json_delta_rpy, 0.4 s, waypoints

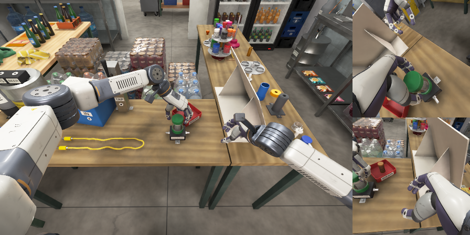R 543 -112 139, 10 49 -87, 98 -20 -1, 46, tips 15 16 125, 24 77 125, 6 77 126, -10 40 66, -21 39 60. L 609 89 120, -2 2 -100, 3 100 2, 61, tips 15 -9 125, 24 -84 125, 7 -85 125, -10 -40 65, -21 -39 58. Base. Head 10 48. Camera 128 14 661, 67 11 -74, 17 -99 0

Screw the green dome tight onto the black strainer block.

{"right": {"position": {"x": 0.2, "y": 0.2, "z": -0.5}, "rotation": {"roll": 0.0, "pitch": 0.2, "yaw": -0.1}, "grip": 0.47, "thumb": {"thumb_x": 0.1, "thumb_y": 0.0, "thumb_z": 0.0}, "index": {"index_x": -0.1, "index_y": -0.5, "index_z": 0.9}, "middle": {"middle_x": 0.0, "middle_y": 0.1, "middle_z": 0.0}, "ring": {"ring_x": 0.1, "ring_y": 0.1, "ring_z": -0.9}, "little": {"little_x": 0.7, "little_y": 0.0, "little_z": -0.7}}, "left": {"position": {"x": -0.7, "y": -1.1, "z": 1.0}, "rotation": {"roll": -0.8, "pitch": -0.7, "yaw": 34.6}, "grip": 0.63, "thumb": {"thumb_x": 0.1, "thumb_y": 0.4, "thumb_z": 0.0}, "index": {"index_x": 0.0, "index_y": -0.2, "index_z": 0.0}, "middle": {"middle_x": 0.0, "middle_y": 0.1, "middle_z": 0.0}, "ring": {"ring_x": -0.1, "ring_y": 0.2, "ring_z": 0.6}, "little": {"little_x": 0.2, "little_y": -0.7, "little_z": 1.4}}, "base": {"forward": 0.1, "left": -0.7, "turn_left": 0.0}, "head": {"pan": -0.2, "tilt": 0.0}}
